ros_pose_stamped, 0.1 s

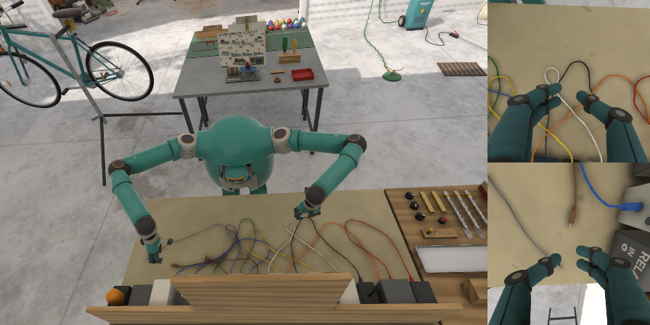R 515 -345 954, 6 -12 -99, 100 7 5, 22, tips 0 -20 145, 12 19 146, -12 19 146. L 371 310 994, -22 -5 -98, -1 100 -5, 22, tips 0 20 146, 12 -18 147, -12 -19 146. Base. Camera 977 144 2038, -67 -8 -74, -1 100 -10
right_pose: {position: {x: 0.5152, y: -0.3445, z: 0.9539}, orientation: {x: 0.682, y: 0.728, z: -0.021, w: 0.062}}
right_gripper: {position: 0.0218}
right_thumb: {thumb_x: 0.0000, thumb_y: -0.0200, thumb_z: 0.1453}
right_index: {index_x: 0.0115, index_y: 0.0189, index_z: 0.1464}
right_middle: {middle_x: -0.0115, middle_y: 0.0190, middle_z: 0.1465}
left_pose: {position: {x: 0.3707, y: 0.3102, z: 0.9942}, orientation: {x: 0.001, y: -0.994, z: 0.024, w: 0.109}}
left_gripper: {position: 0.0216}
left_thumb: {thumb_x: 0.0000, thumb_y: 0.0201, thumb_z: 0.1458}
left_index: {index_x: 0.0115, index_y: -0.0183, index_z: 0.1467}
left_middle: {middle_x: -0.0115, middle_y: -0.0187, middle_z: 0.1465}
base: {forward: 0.0000, left: 0.0000, turn_left: 0.000}

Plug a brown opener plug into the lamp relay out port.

right_pose: {position: {x: 0.5219, y: -0.3075, z: 0.9469}, orientation: {x: 0.760, y: 0.647, z: -0.025, w: 0.056}}
right_thumb: {thumb_x: 0.0000, thumb_y: -0.0195, thumb_z: 0.1452}
right_index: {index_x: 0.0115, index_y: 0.0186, index_z: 0.1468}
right_middle: {middle_x: -0.0115, middle_y: 0.0183, middle_z: 0.1464}
left_pose: {position: {x: 0.3706, y: 0.3101, z: 0.9944}, orientation: {x: 0.001, y: -0.994, z: 0.025, w: 0.109}}
left_thumb: {thumb_x: 0.0000, thumb_y: 0.0202, thumb_z: 0.1458}
left_index: {index_x: 0.0115, index_y: -0.0185, index_z: 0.1467}
left_middle: {middle_x: -0.0115, middle_y: -0.0182, middle_z: 0.1466}
base: {forward: 0.0000, left: 0.0002, turn_left: 0.000}
